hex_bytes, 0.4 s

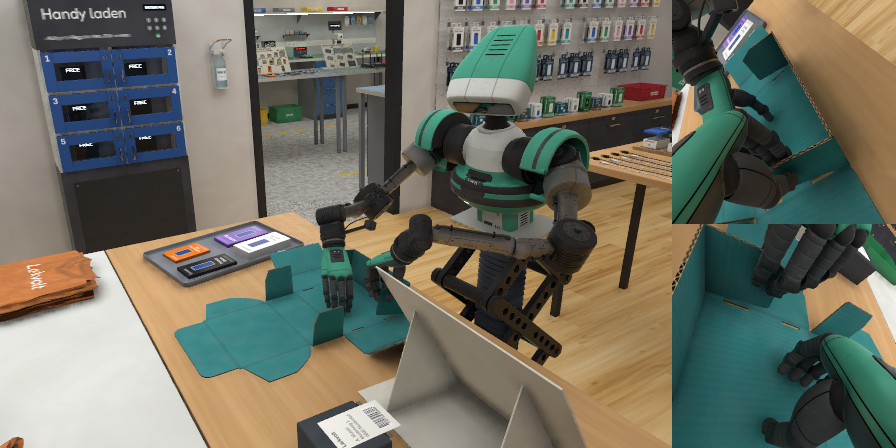R 6 689 1273, 0 100 -1, 14 -1 -99, 50, tips 14 15 124, 22 80 125, 4 81 125, -12 81 122, -28 83 109. L 109 639 1203, -9 99 -5, 55 1 -83, 0, tips 15 -40 124, 21 -53 125, 4 -54 126, -12 -48 121, -28 -51 109. Base. Camera 706, -1 35 94, 100 2 0

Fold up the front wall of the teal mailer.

80080080080080080072F80A7F380F7F27FE8038008008008008008008008008007E47FF8267F382280BFFF7F780C80B8008008008088107F8800800800800800800800800800
